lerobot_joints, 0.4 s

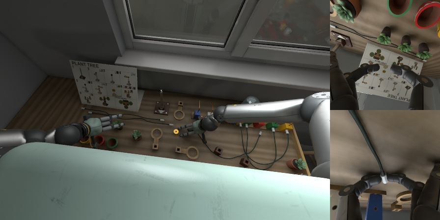R joints 69 36 -123 101 -32 -32 32, 439 -149 760, 24 12 -96, -37 93 3, 10, tips 0 -16 128, 23 104 128, 0 12 130, -23 102 129. L joints 25 97 -87 141 11 -43 7, 346 355 940, 58 -2 -81, -19 97 -16, 22, tips 0 21 129, 23 -103 129, 0 -19 131, -23 -103 129. Torso joints 846. Base. Camera 117 9 1555, 48 6 -87, 12 -99 0
{"right_j1.pos": 69.3, "right_j2.pos": 35.5, "right_j3.pos": -123.1, "right_j4.pos": 100.8, "right_j5.pos": -32.0, "right_j6.pos": -31.9, "right_j7.pos": 32.4, "right_grip.pos": 8, "right_thumb_x.pos": 0.0, "right_thumb_y.pos": -16.1, "right_thumb_z.pos": 127.6, "right_index_x.pos": 23.0, "right_index_y.pos": 103.8, "right_index_z.pos": 128.1, "right_middle_x.pos": 0.0, "right_middle_y.pos": 11.6, "right_middle_z.pos": 130.0, "right_ring_x.pos": -23.0, "right_ring_y.pos": 102.2, "right_ring_z.pos": 129.3, "left_j1.pos": 24.9, "left_j2.pos": 96.7, "left_j3.pos": -87.1, "left_j4.pos": 140.8, "left_j5.pos": 10.6, "left_j6.pos": -42.7, "left_j7.pos": 7.5, "left_grip.pos": 17, "left_thumb_x.pos": 0.0, "left_thumb_y.pos": 20.5, "left_thumb_z.pos": 128.8, "left_index_x.pos": 23.0, "left_index_y.pos": -102.6, "left_index_z.pos": 129.1, "left_middle_x.pos": 0.0, "left_middle_y.pos": -18.7, "left_middle_z.pos": 130.8, "left_ring_x.pos": -23.0, "left_ring_y.pos": -102.7, "left_ring_z.pos": 129.0, "t1.pos": 846.4, "forward.pos": 0.0, "left.pos": 0.0, "turn_left.pos": 0.0}

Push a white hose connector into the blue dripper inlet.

{"right_j1.pos": 68.7, "right_j2.pos": 35.3, "right_j3.pos": -123.3, "right_j4.pos": 100.1, "right_j5.pos": -31.3, "right_j6.pos": -31.6, "right_j7.pos": 32.0, "right_grip.pos": 0, "right_thumb_x.pos": 0.0, "right_thumb_y.pos": 0.9, "right_thumb_z.pos": 116.9, "right_index_x.pos": 23.0, "right_index_y.pos": 97.8, "right_index_z.pos": 134.1, "right_middle_x.pos": 0.0, "right_middle_y.pos": -15.5, "right_middle_z.pos": 109.2, "right_ring_x.pos": -23.0, "right_ring_y.pos": 93.5, "right_ring_z.pos": 136.4, "left_j1.pos": 24.9, "left_j2.pos": 96.7, "left_j3.pos": -87.0, "left_j4.pos": 140.8, "left_j5.pos": 10.5, "left_j6.pos": -42.7, "left_j7.pos": 7.5, "left_grip.pos": 17, "left_thumb_x.pos": 0.0, "left_thumb_y.pos": 20.6, "left_thumb_z.pos": 128.6, "left_index_x.pos": 23.0, "left_index_y.pos": -102.5, "left_index_z.pos": 129.1, "left_middle_x.pos": 0.0, "left_middle_y.pos": -18.6, "left_middle_z.pos": 130.8, "left_ring_x.pos": -23.0, "left_ring_y.pos": -102.6, "left_ring_z.pos": 129.1, "t1.pos": 846.0, "forward.pos": 0.0, "left.pos": 0.0, "turn_left.pos": 0.0}
